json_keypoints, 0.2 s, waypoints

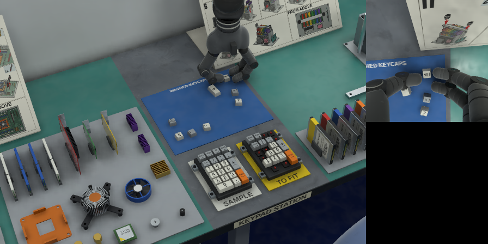R 913 -17 861, 0 -1 -100, -3 -100 1, 19, tips 0 -21 158, 15 20 160, -15 19 160. Camera -237 438 1964, 67 -19 -72, -31 -95 -3
{"arm": {"points": [913.3, -16.5, 980.9, 914.0, 2.2, 860.8, 913.0, -36.4, 861.0], "thumb": [0.0, -21.3, 158.4], "index": [15.2, 20.3, 160.5], "middle": [-15.2, 19.3, 159.8]}}

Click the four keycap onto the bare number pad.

{"arm": {"points": [913.1, -15.7, 981.4, 913.6, -2.2, 861.3, 912.9, -30.5, 861.4], "thumb": [0.0, -16.3, 158.4], "index": [15.2, 14.3, 159.5], "middle": [-15.2, 14.3, 159.8]}}
